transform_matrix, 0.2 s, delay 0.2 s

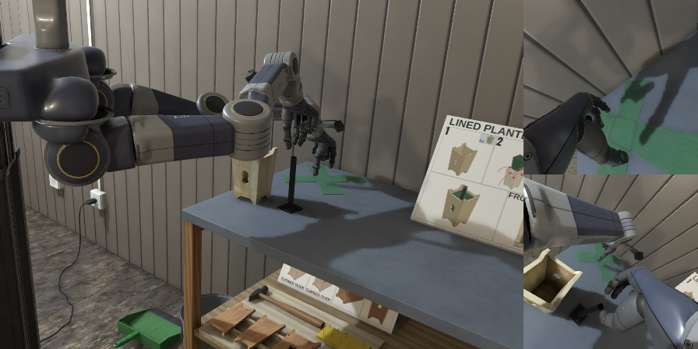R 588 164 191, -1 -1 -100, 73 69 -1, 30, tips 15 25 124, 24 70 125, 6 69 125, -10 40 66, -22 39 59. L 766 380 36, 0 0 -100, -78 -63 0, 54, tips 15 0 125, 15 -94 126, 6 -44 74, -10 -40 66, -22 -40 59. Base. Camera 174 -1099 577, 24 91 -34, 97 -24 5
right matrix: -0.688 0.726 -0.006 0.588 0.726 0.688 -0.007 0.164 -0.001 -0.009 -1.000 0.191; gripper: 0.030; thumb: 0.015 0.025 0.124; index: 0.024 0.070 0.125; middle: 0.006 0.069 0.125; ring: -0.010 0.040 0.066; little: -0.022 0.039 0.059
left matrix: 0.627 -0.779 -0.003 0.766 -0.779 -0.627 -0.003 0.380 0.000 0.004 -1.000 0.036; gripper: 0.054; thumb: 0.015 0.000 0.125; index: 0.015 -0.094 0.126; middle: 0.006 -0.044 0.074; ring: -0.010 -0.040 0.066; little: -0.022 -0.040 0.059
base: 0.000 0.000 0.000

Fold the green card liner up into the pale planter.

right matrix: -0.688 0.726 -0.001 0.588 0.726 0.688 -0.002 0.163 -0.001 -0.002 -1.000 0.183; thumb: 0.015 0.024 0.125
left matrix: 0.626 -0.779 -0.003 0.766 -0.779 -0.626 -0.001 0.379 -0.001 0.003 -1.000 0.037; thumb: 0.015 0.001 0.125; index: 0.016 -0.094 0.126; middle: 0.006 -0.044 0.075; little: -0.021 -0.040 0.059
